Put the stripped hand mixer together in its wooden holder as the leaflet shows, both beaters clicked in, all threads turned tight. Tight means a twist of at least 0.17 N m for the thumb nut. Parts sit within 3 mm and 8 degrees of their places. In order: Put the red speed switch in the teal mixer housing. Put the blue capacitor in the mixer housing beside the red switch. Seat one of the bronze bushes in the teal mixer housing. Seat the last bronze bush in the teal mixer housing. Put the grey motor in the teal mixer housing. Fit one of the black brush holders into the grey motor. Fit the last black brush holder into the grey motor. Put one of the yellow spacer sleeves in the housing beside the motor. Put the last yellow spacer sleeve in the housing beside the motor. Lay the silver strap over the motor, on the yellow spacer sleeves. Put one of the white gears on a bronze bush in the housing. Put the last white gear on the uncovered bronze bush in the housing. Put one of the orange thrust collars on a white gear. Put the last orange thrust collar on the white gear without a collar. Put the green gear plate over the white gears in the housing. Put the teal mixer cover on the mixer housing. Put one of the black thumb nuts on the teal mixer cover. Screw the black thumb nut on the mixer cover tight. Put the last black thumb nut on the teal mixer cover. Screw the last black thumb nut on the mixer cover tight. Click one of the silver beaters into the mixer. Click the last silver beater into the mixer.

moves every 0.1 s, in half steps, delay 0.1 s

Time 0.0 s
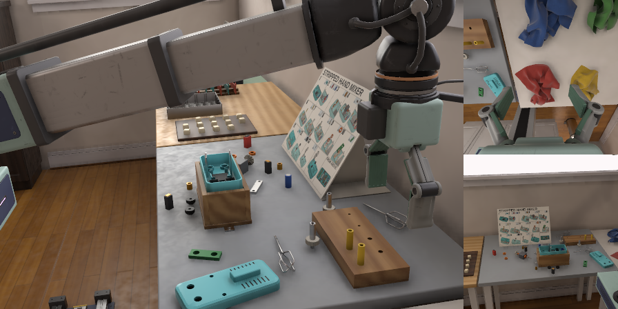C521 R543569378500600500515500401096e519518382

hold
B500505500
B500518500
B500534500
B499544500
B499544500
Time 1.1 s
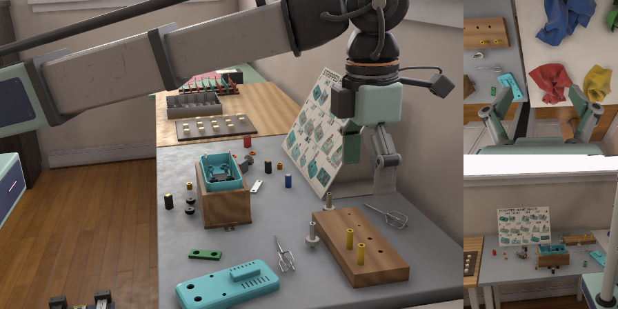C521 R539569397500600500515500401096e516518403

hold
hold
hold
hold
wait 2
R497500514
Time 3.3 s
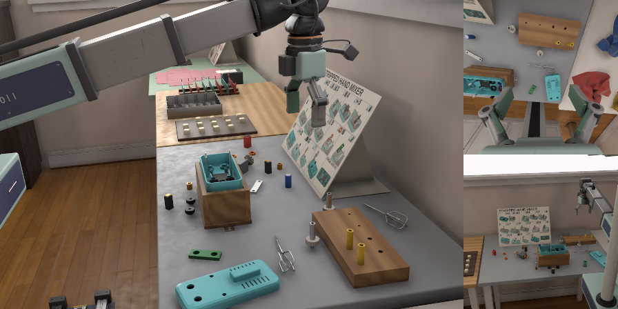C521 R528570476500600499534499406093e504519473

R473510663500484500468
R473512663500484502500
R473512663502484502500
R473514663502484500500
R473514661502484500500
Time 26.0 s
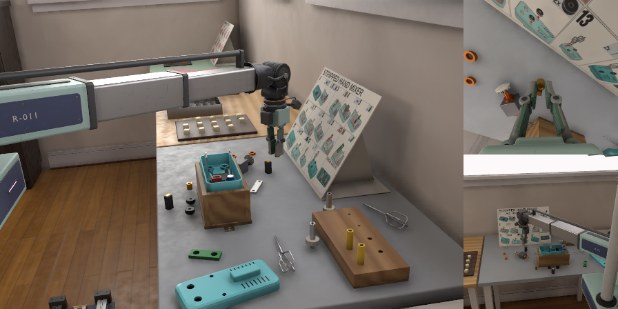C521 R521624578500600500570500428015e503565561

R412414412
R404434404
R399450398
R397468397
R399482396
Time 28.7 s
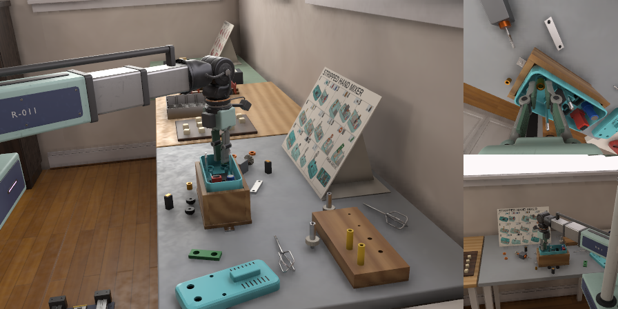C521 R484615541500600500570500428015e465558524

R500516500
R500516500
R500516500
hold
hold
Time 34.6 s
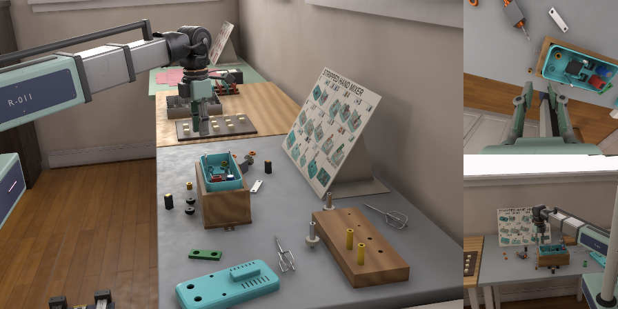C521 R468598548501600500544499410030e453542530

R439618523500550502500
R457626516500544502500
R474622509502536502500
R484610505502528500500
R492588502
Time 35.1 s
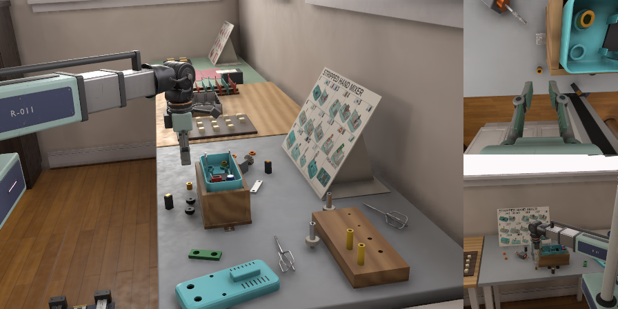C521 R457623553500600500512500401030e442564534

R498564500500508500500
R500540500
R500522500
hold
hold
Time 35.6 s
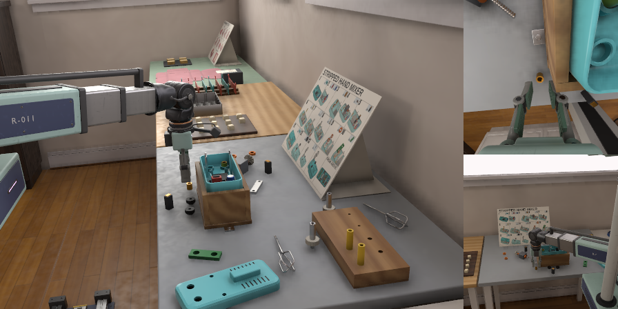C521 R457632553500600500509500400030e441572534

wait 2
R502506500
R502514502500502500500
R502524502
R502528502
R500526500
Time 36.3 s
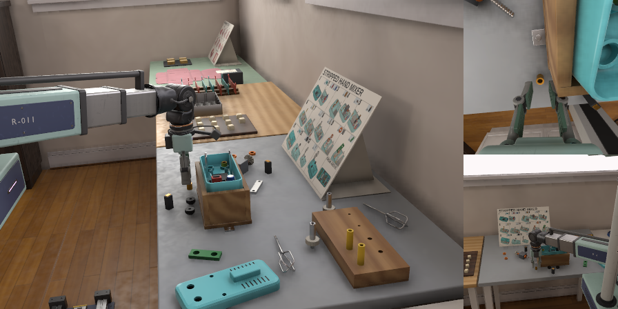C521 R457635553500600500508500400030e442574534

R500520500
R500512500
hold
hold
hold
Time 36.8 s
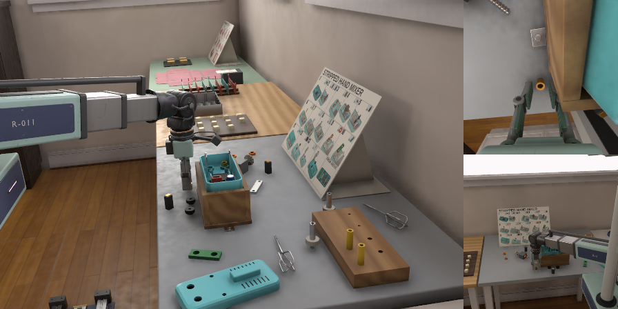C521 R457638553500600500508500400030e442577534

R500500500500500500478
hold
hold
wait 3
R500498500
R500484500
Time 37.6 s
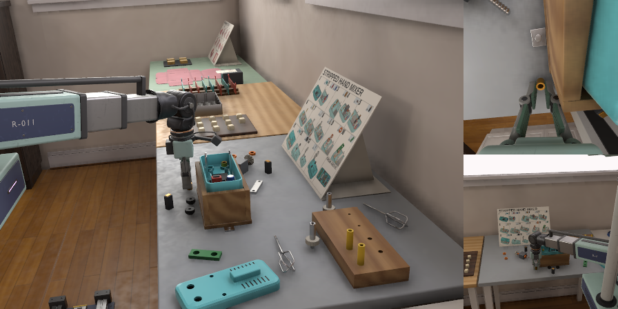C521 R457638553500600500508500400015e442577534

R500464500
R500424500
R500392500502496500500
R502386498502478500500
R504402496500456500500
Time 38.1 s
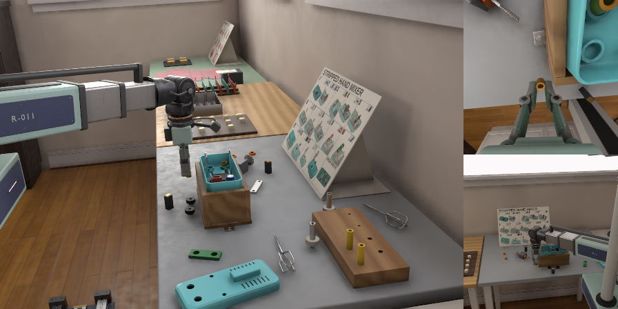C521 R457625553500600500509500400015e442568534

R508430494500434500500
R512450491500420500500
R516464489500414500500
R518470489500414500500
R519476487500414500500
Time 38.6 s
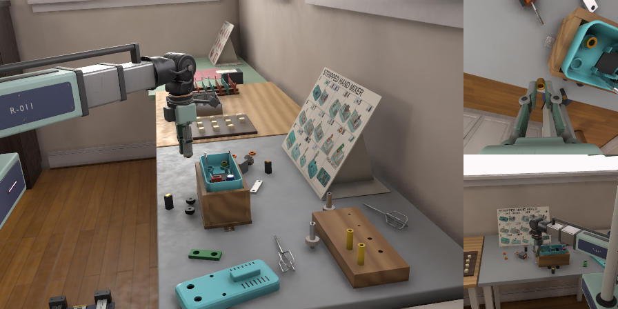C521 R459612551500600501554501416015e443556532

R519480487500414498500
R521482485500412498500
R521484485498412498500
R523486485498412500500
R523488485498414500500
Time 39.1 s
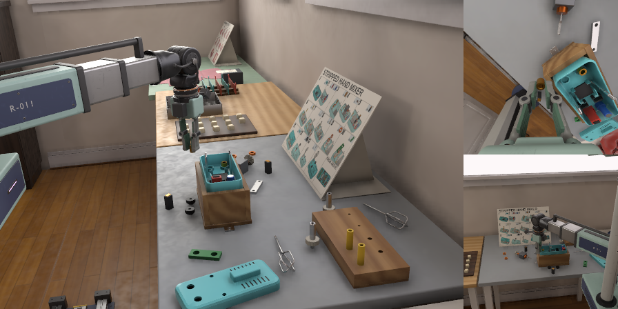C521 R464608548500600500594500467015e447552530

R523490485500414500500
R523492483500414500500
R523494483500412500500
R523494483500412500500
R525496483500412500500
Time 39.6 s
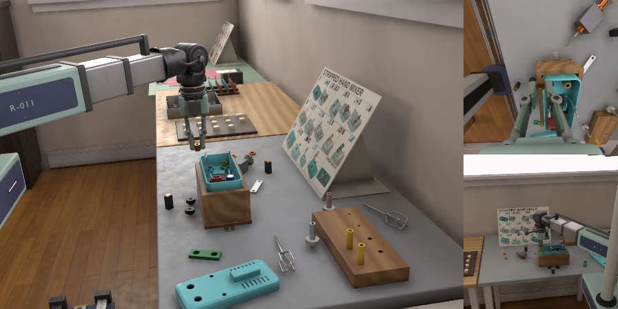C521 R468606545500600500596500527015e451550527

R527498481500414500500
R529502481500414500500
R529504481500416498500
R527510481500424498500
R525514483500434498500
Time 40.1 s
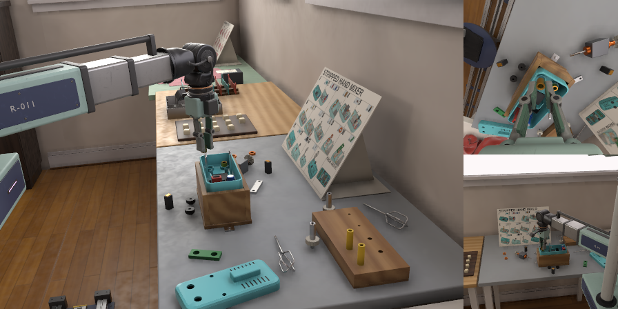C521 R474607541500600500565499576015e456550524

R517520487500448500500
R512522493500464500500
R504520498500478500500
R502514498
hold
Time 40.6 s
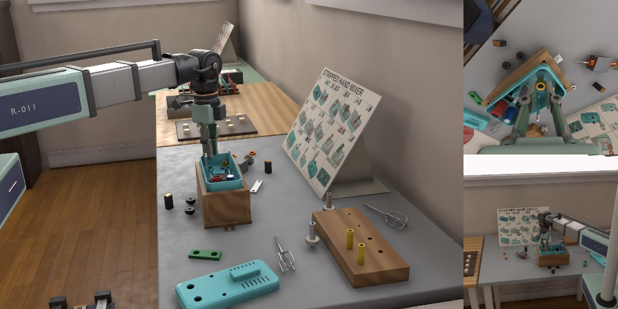C521 R476610539500600500544499590015e458553522

hold
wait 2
R500502500
R502504500
R502508500
R502512500
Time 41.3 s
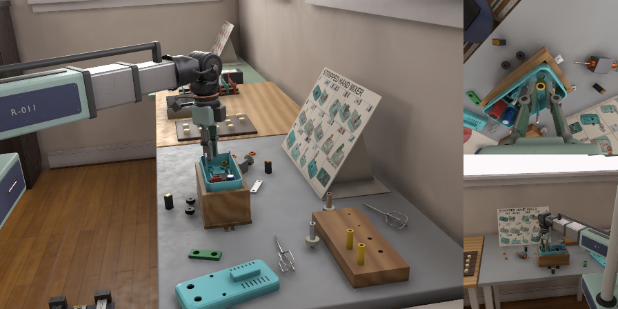C521 R477611539500600500543499590015e458555522

R500514500
R500516500
R500514500
R500514500
R500514500
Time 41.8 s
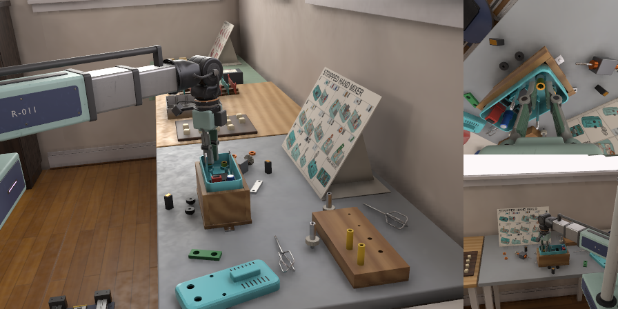C521 R477614539500600500543500590015e458557522

R500516500
R500516500
R500516500
R500516500
hold
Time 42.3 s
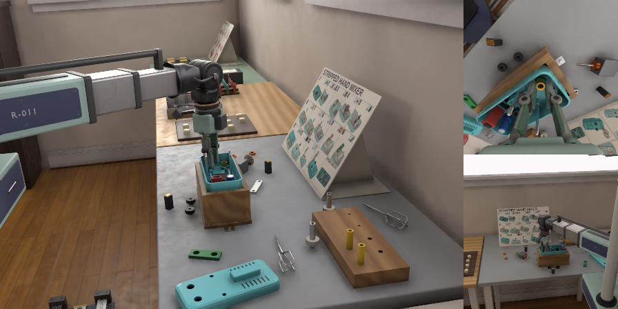C521 R477616539501600501543499590015e458559522

R502500500
hold
hold
hold
hold
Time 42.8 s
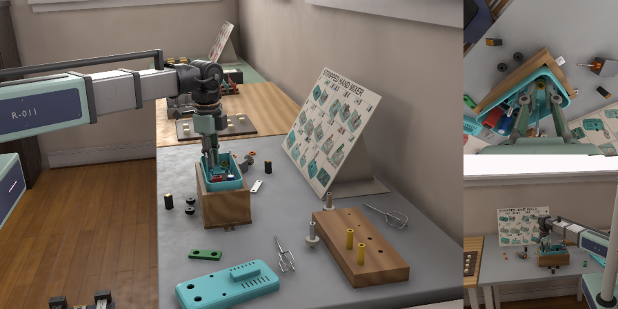C521 R477616539500600500543499590015e458559522

hold
R498500500498500500510
R498500500498500500505
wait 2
R500496500
R500490500500500502500
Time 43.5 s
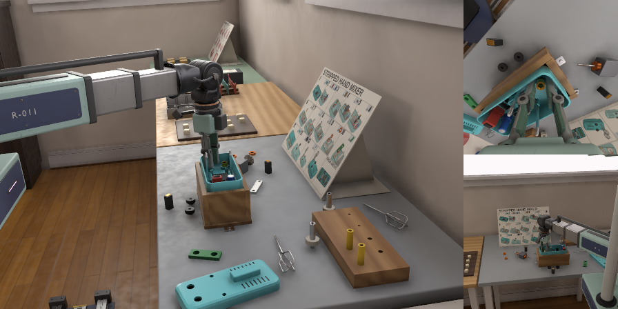C521 R477616539500600500543500590020e458559523

R500484500
R496484502
R494488504500500500480
R490494504
R492500504
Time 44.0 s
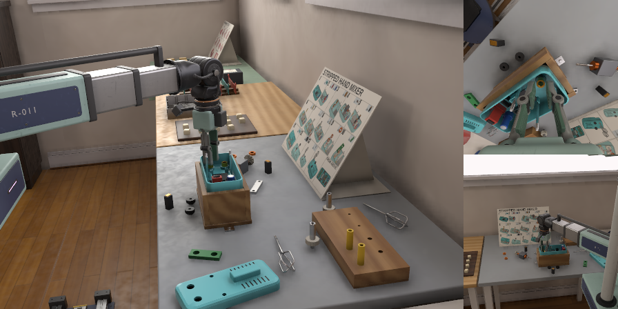C521 R476614540500600500543500590020e458557523

R494508504
R496514502
R498518500
R498524500
R498530500
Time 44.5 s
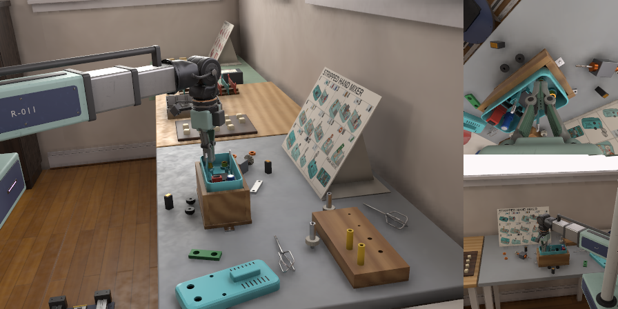C521 R475614540500600500543500590000e457557523

R498534502
R498540502
R498542502
R498544502
R498546502
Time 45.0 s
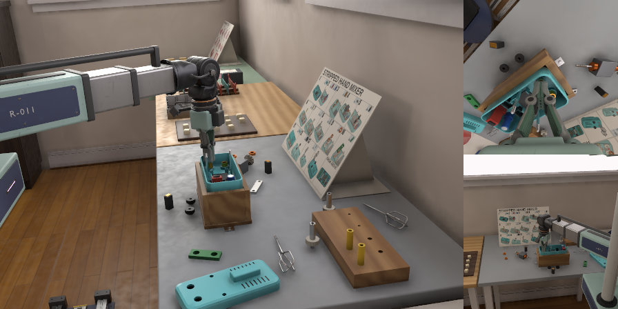C521 R475614540501600500543499590000e457557524

R504504504500500500500
hold
R504490504500500498500
hold
hold
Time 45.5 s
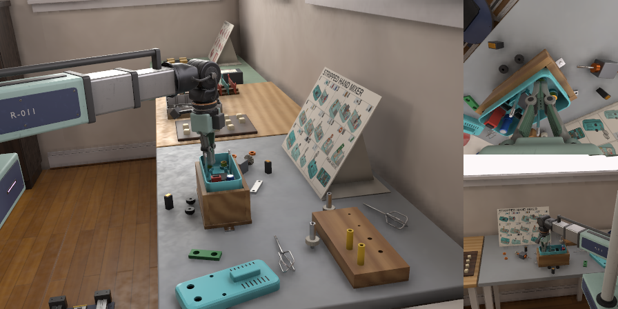C521 R475616540500600500543500590000e457559523

hold
hold
hold
hold
hold
hold
